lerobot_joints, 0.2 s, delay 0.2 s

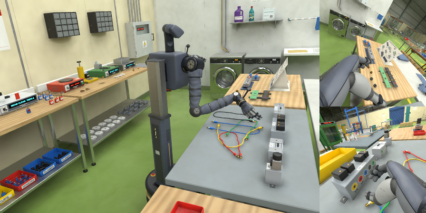R joints -16 6 44 115 -44 -83 122, 198 -656 96, 26 -71 -65, -87 -46 15, 32, tips 15 24 124, 24 70 126, 6 70 125, -10 40 66, -21 39 59. L joints 47 25 -42 140 18 -90 114, 480 5 386, 38 -81 -45, -91 -42 -2, 96, tips 15 12 123, 21 -106 124, 4 -106 125, -13 -107 122, -28 -104 102. Torso joints 791. Base. Camera -1370 -1366 778, 64 69 -33, 71 -70 -8
{"right_j1.pos": -15.6, "right_j2.pos": 6.2, "right_j3.pos": 44.2, "right_j4.pos": 115.1, "right_j5.pos": -44.5, "right_j6.pos": -82.9, "right_j7.pos": 122.2, "right_grip.pos": 33, "right_thumb_x.pos": 15.0, "right_thumb_y.pos": 23.7, "right_thumb_z.pos": 124.2, "right_index_x.pos": 23.6, "right_index_y.pos": 70.3, "right_index_z.pos": 125.5, "right_middle_x.pos": 6.4, "right_middle_y.pos": 70.5, "right_middle_z.pos": 125.5, "right_ring_x.pos": -9.9, "right_ring_y.pos": 40.2, "right_ring_z.pos": 65.7, "right_little_x.pos": -21.2, "right_little_y.pos": 39.3, "right_little_z.pos": 59.3, "left_j1.pos": 47.1, "left_j2.pos": 24.6, "left_j3.pos": -42.5, "left_j4.pos": 139.5, "left_j5.pos": 18.0, "left_j6.pos": -89.8, "left_j7.pos": 114.3, "left_grip.pos": 100, "left_thumb_x.pos": 15.0, "left_thumb_y.pos": 12.0, "left_thumb_z.pos": 123.1, "left_index_x.pos": 21.1, "left_index_y.pos": -105.7, "left_index_z.pos": 124.2, "left_middle_x.pos": 4.0, "left_middle_y.pos": -106.2, "left_middle_z.pos": 125.3, "left_ring_x.pos": -12.6, "left_ring_y.pos": -106.9, "left_ring_z.pos": 121.5, "left_little_x.pos": -28.1, "left_little_y.pos": -104.4, "left_little_z.pos": 102.2, "t1.pos": 790.7, "forward.pos": 0.0, "left.pos": 0.0, "turn_left.pos": 0.0}

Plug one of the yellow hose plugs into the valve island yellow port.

{"right_j1.pos": -21.6, "right_j2.pos": 15.5, "right_j3.pos": 41.4, "right_j4.pos": 117.3, "right_j5.pos": -28.3, "right_j6.pos": -90.2, "right_j7.pos": 95.5, "right_grip.pos": 33, "right_thumb_x.pos": 15.1, "right_thumb_y.pos": 23.5, "right_thumb_z.pos": 124.3, "right_index_x.pos": 23.6, "right_index_y.pos": 70.4, "right_index_z.pos": 125.5, "right_middle_x.pos": 6.4, "right_middle_y.pos": 70.8, "right_middle_z.pos": 125.5, "right_ring_x.pos": -10.0, "right_ring_y.pos": 40.4, "right_ring_z.pos": 66.2, "right_little_x.pos": -20.9, "right_little_y.pos": 39.2, "right_little_z.pos": 59.4, "left_j1.pos": 47.2, "left_j2.pos": 24.5, "left_j3.pos": -42.5, "left_j4.pos": 139.6, "left_j5.pos": 18.0, "left_j6.pos": -90.0, "left_j7.pos": 114.3, "left_grip.pos": 100, "left_thumb_x.pos": 15.0, "left_thumb_y.pos": 12.0, "left_thumb_z.pos": 123.1, "left_index_x.pos": 21.1, "left_index_y.pos": -105.6, "left_index_z.pos": 124.2, "left_middle_x.pos": 4.0, "left_middle_y.pos": -106.2, "left_middle_z.pos": 125.3, "left_ring_x.pos": -12.6, "left_ring_y.pos": -106.9, "left_ring_z.pos": 121.5, "left_little_x.pos": -28.1, "left_little_y.pos": -104.4, "left_little_z.pos": 102.2, "t1.pos": 790.4, "forward.pos": 0.0, "left.pos": 0.0, "turn_left.pos": 0.0}
